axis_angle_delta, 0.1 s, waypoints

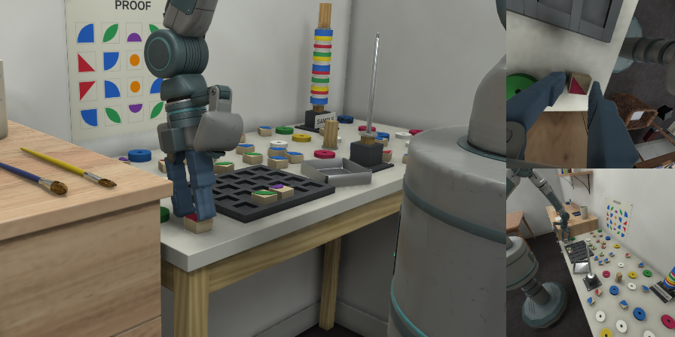R 474 74 36, -29 5 -96, -94 17 29, 42. Base. Camera -76 704 348, 56 -78 -28, -80 -60 4

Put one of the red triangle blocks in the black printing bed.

position: -0.2 0.0 -0.6; rotation: 0.32 -0.82 0.47 0.1
base: 0.0 0.0 0.0
